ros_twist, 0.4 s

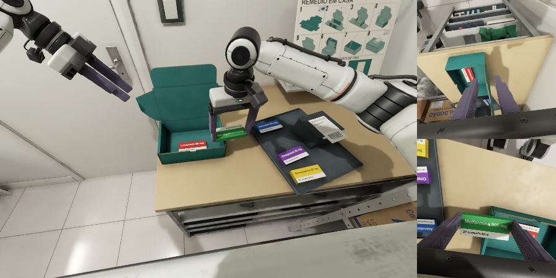R 460 -127 958, -1 -1 -100, -8 100 -1, 104. L 598 189 1051, -1 -54 -84, 100 0 -1, 36. Base. Head -8 52. Camera 144 -10 1353, 61 -9 -79, -14 -99 0

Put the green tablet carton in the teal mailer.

right_twist: {linear: {x: 0.059, y: 0.225, z: -0.055}, angular: {x: 0.00, y: -0.01, z: -0.17}}
right_gripper: {position: 0.102}
left_twist: {linear: {x: 0.000, y: 0.000, z: 0.000}, angular: {x: 0.00, y: 0.00, z: 0.00}}
left_gripper: {position: 0.036}
cmd_vel: {linear: {x: 0.000, y: 0.000}, angular: {z: 0.000}}
head: {pan: 0.00, tilt: 0.00}
